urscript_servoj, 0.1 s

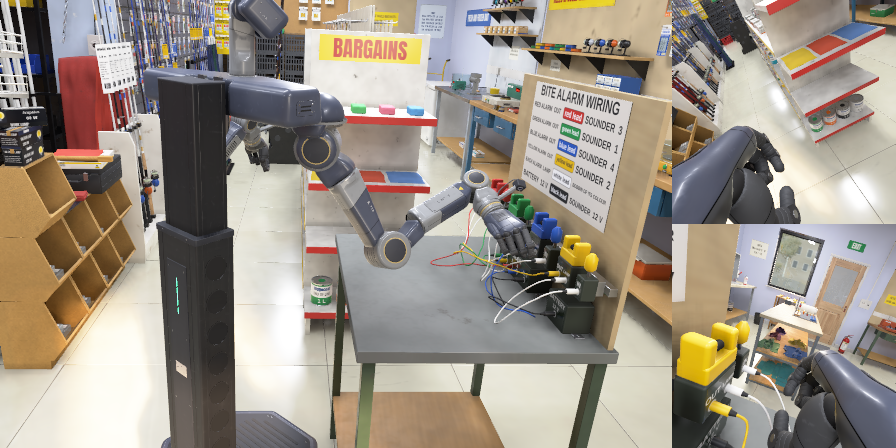R joints 53 40 -32 79 -45 -106 99, 380 -627 165, 3 -52 -85, -69 -63 36, 8, tips 17 30 106, 18 64 108, 6 44 74, -10 41 66, -21 39 60. L joints 73 33 -57 126 18 -103 50, 426 339 183, 18 -18 -97, -71 -71 0, 8, tips 17 -30 106, 18 -64 108, 6 -44 74, -10 -40 66, -21 -39 59. Torso joints 627. Base. Camera -849 -1063 661, 72 61 -33, 66 -75 5
servoj([0.9217, 0.6903, -0.5574, 1.3730, -0.7814, -1.8524, 1.7194]) # right
rq_move(232) # right
set_thumb([0.017, 0.030, 0.106]) # right
set_index([0.018, 0.064, 0.108]) # right
set_middle([0.006, 0.044, 0.074]) # right
set_ring([-0.010, 0.041, 0.066]) # right
set_little([-0.021, 0.039, 0.060]) # right
servoj([1.2804, 0.5774, -0.9968, 2.1957, 0.3183, -1.7932, 0.8697]) # left
rq_move(233) # left
set_thumb([0.017, -0.030, 0.106]) # left
set_index([0.018, -0.064, 0.108]) # left
set_middle([0.006, -0.044, 0.074]) # left
set_ring([-0.010, -0.040, 0.066]) # left
set_little([-0.021, -0.039, 0.059]) # left
set_torso([0.627])
set_base([0.000, 0.000, 0.0000])

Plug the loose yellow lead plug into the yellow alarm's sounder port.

servoj([0.9341, 0.5836, -0.5516, 1.5759, -0.8641, -1.9227, 1.6255]) # right
set_middle([0.007, 0.043, 0.074]) # right
set_ring([-0.010, 0.041, 0.065]) # right
servoj([1.2823, 0.5743, -0.9990, 2.1943, 0.3160, -1.7896, 0.8681]) # left
set_thumb([0.017, -0.031, 0.106]) # left
set_index([0.017, -0.064, 0.107]) # left
set_middle([0.006, -0.044, 0.073]) # left
set_base([0.000, 0.000, 0.0005])
